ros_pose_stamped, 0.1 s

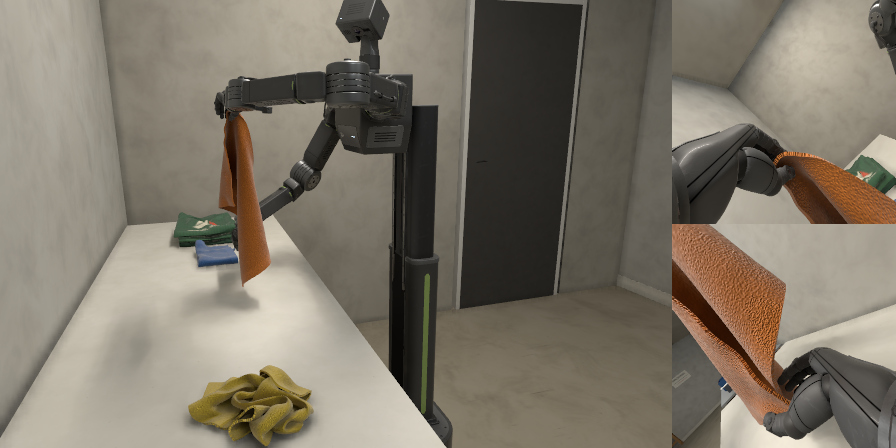R 449 -2 974, -47 87 -14, 88 47 0, 35, tips 13 16 104, 18 63 106, 3 64 105, -10 64 102, -23 65 92. L 494 47 1352, 17 -70 -70, -1 71 -71, 0, tips 15 -40 102, 18 -52 107, 5 -47 105, -10 -42 102, -23 -44 92. Base. Camera 587 1440 1372, -27 -93 -24, -96 28 -2
right_pose: {position: {x: 0.4488, y: -0.0022, z: 0.9742}, orientation: {x: -0.388, y: -0.646, z: -0.338, w: 0.563}}
right_gripper: {position: 0.0354}
right_thumb: {thumb_x: 0.0129, thumb_y: 0.0157, thumb_z: 0.1042}
right_index: {index_x: 0.0177, index_y: 0.0635, index_z: 0.1055}
right_middle: {middle_x: 0.0031, middle_y: 0.0638, middle_z: 0.1055}
right_ring: {ring_x: -0.0101, ring_y: 0.0636, ring_z: 0.1023}
right_little: {little_x: -0.0229, little_y: 0.0650, little_z: 0.0920}
left_pose: {position: {x: 0.4938, y: 0.0471, z: 1.3517}, orientation: {x: -0.037, y: 0.921, z: -0.381, w: 0.079}}
left_gripper: {position: 0.0000}
left_thumb: {thumb_x: 0.0152, thumb_y: -0.0403, thumb_z: 0.1018}
left_index: {index_x: 0.0183, index_y: -0.0520, index_z: 0.1065}
left_middle: {middle_x: 0.0049, middle_y: -0.0467, middle_z: 0.1050}
left_ring: {ring_x: -0.0103, ring_y: -0.0417, ring_z: 0.1022}
left_little: {little_x: -0.0228, little_y: -0.0436, little_z: 0.0917}
base: {forward: 0.0000, left: 0.0000, turn_left: 0.000}

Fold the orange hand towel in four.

right_pose: {position: {x: 0.4489, y: -0.0024, z: 0.9741}, orientation: {x: -0.388, y: -0.646, z: -0.338, w: 0.563}}
right_gripper: {position: 0.0319}
right_thumb: {thumb_x: 0.0119, thumb_y: 0.0157, thumb_z: 0.1042}
right_index: {index_x: 0.0178, index_y: 0.0625, index_z: 0.1055}
right_middle: {middle_x: 0.0031, middle_y: 0.0628, middle_z: 0.1055}
right_ring: {ring_x: -0.0101, ring_y: 0.0606, ring_z: 0.1023}
right_little: {little_x: -0.0229, little_y: 0.0640, little_z: 0.0920}
left_pose: {position: {x: 0.4937, y: 0.0470, z: 1.3519}, orientation: {x: -0.037, y: 0.921, z: -0.381, w: 0.079}}
left_thumb: {thumb_x: 0.0183, thumb_y: -0.0706, thumb_z: 0.0799}
left_index: {index_x: 0.0166, index_y: -0.0251, index_z: 0.0940}
left_middle: {middle_x: 0.0044, middle_y: -0.0357, middle_z: 0.0989}
left_ring: {ring_x: -0.0103, ring_y: -0.0416, ring_z: 0.1022}
base: {forward: 0.0001, left: 0.0002, turn_left: 0.000}
